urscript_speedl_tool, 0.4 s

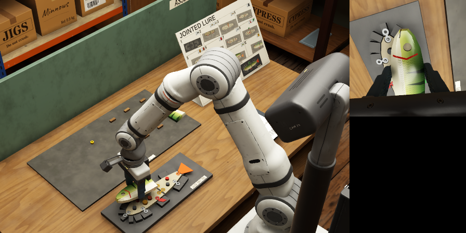R -119 1235 1081, 0 100 0, -59 0 81, 56. Base. Camera 1312, 0 66 75, 100 0 0

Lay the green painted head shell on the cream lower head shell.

speedl(in_tool([-0.021, -0.051, 0.036, 0.00, 0.00, -0.33]), a=5)
rq_move(146)
set_base([0.000, 0.000, 0.000])
